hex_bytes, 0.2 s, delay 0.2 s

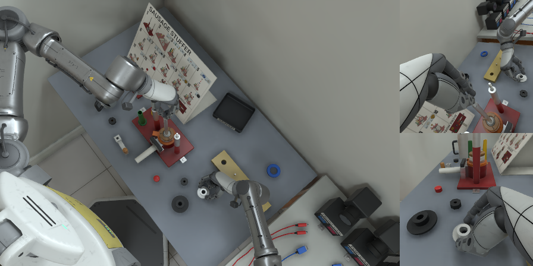R 105 1320 185, -54 79 -30, -49 0 87, 19, tips 15 26 134, 17 76 135, 7 47 76, -11 44 69. L -44 1032 398, 1 98 -17, -100 0 -7, 0, tips 18 -44 134, 25 -55 135, 7 -54 135, -11 -44 65. Base. Camera 1340, 6 95 31, 100 -7 0

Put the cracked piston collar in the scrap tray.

800800800800800800C5A8008008008008008007FE80C7FD800800800800800800800800800FFF8007F4800800800800800800800800800800800800800
